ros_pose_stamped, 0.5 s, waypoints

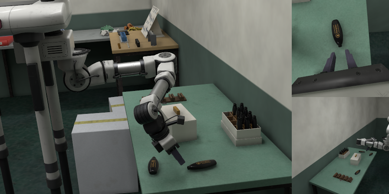R 585 -305 56, 49 9 -87, 18 -98 0, 30. Base. Camera 365 -1486 708, 9 94 -33, 99 -12 -6
pose: {position: {x: 0.5852, y: -0.3048, z: 0.0560}, orientation: {x: -0.962, y: -0.088, z: -0.257, w: 0.024}}
gripper: {position: 0.0302}
base: {forward: 0.0000, left: 0.0000, turn_left: 0.000}

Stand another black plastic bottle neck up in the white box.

pose: {position: {x: 0.6089, y: -0.3006, z: 0.0175}, orientation: {x: -0.962, y: -0.088, z: -0.257, w: 0.023}}
gripper: {position: 0.0002}
base: {forward: 0.0001, left: 0.0000, turn_left: 0.000}
